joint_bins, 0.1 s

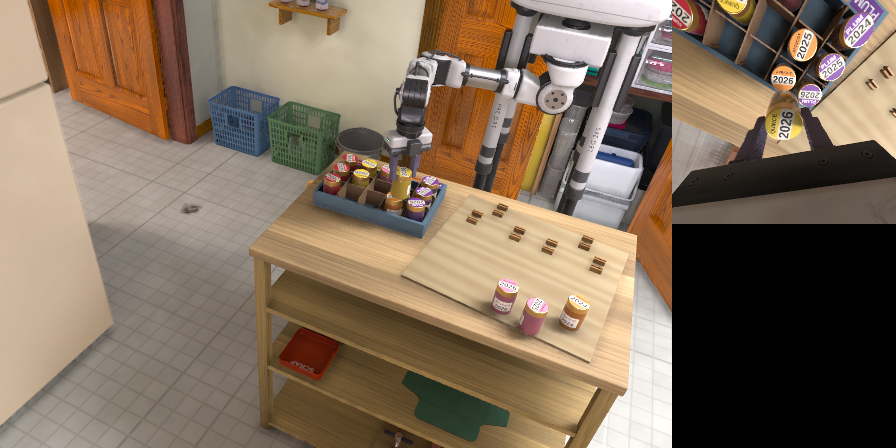R joints 77 94 -79 91 94 -101 -31, 704 -284 1025, 0 0 -100, -72 69 0, 47. Torso joints 667. Base. Camera 1907 52 1783, -73 -31 -60, -43 90 6

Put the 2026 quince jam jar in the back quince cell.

131 130 127 118 128 128 115 87 126 128 128 128
